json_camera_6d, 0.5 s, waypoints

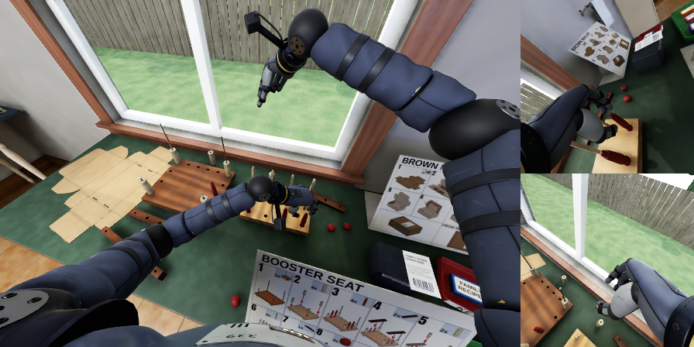R 0 -228 529, -38 59 71, 1 -77 64, 25, tips 15 19 124, 15 74 125, 6 43 74, -10 40 66, -22 39 60. L 149 135 609, 23 60 76, -95 32 4, 30, tips 15 -25 125, 24 -69 126, 6 -69 125, -10 -40 66, -21 -39 60. Base. Head 7 48. Camera 677, 0 -66 -75
{"right": {"position": [0.000, -0.228, 0.529], "rotation": [-0.924, -0.249, -0.292, 0.007, -0.771, 0.636], "gripper": 0.025, "thumb": [0.015, 0.019, 0.124], "index": [0.015, 0.074, 0.125], "middle": [0.006, 0.043, 0.074], "ring": [-0.010, 0.040, 0.066], "little": [-0.022, 0.039, 0.060]}, "left": {"position": [0.149, 0.135, 0.609], "rotation": [0.222, 0.730, -0.647, -0.947, 0.319, 0.035], "gripper": 0.030, "thumb": [0.015, -0.025, 0.125], "index": [0.024, -0.069, 0.126], "middle": [0.006, -0.069, 0.125], "ring": [-0.010, -0.040, 0.066], "little": [-0.021, -0.039, 0.060]}, "base": [0.000, 0.000, 0.000], "head": [0.120, 0.846]}

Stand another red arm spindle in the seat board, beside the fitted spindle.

{"right": {"position": [0.000, -0.228, 0.529], "rotation": [-0.924, -0.249, -0.291, 0.007, -0.771, 0.636], "gripper": 0.025, "thumb": [0.015, 0.019, 0.124], "index": [0.015, 0.075, 0.125], "middle": [0.006, 0.044, 0.073], "ring": [-0.010, 0.040, 0.066], "little": [-0.021, 0.039, 0.059]}, "left": {"position": [0.161, 0.170, 0.651], "rotation": [0.213, 0.727, -0.653, -0.951, 0.307, 0.032], "gripper": 0.029, "thumb": [0.015, -0.024, 0.125], "index": [0.023, -0.069, 0.126], "middle": [0.006, -0.069, 0.125], "ring": [-0.010, -0.041, 0.066], "little": [-0.021, -0.039, 0.060]}, "base": [0.000, 0.000, 0.000], "head": [0.121, 0.846]}
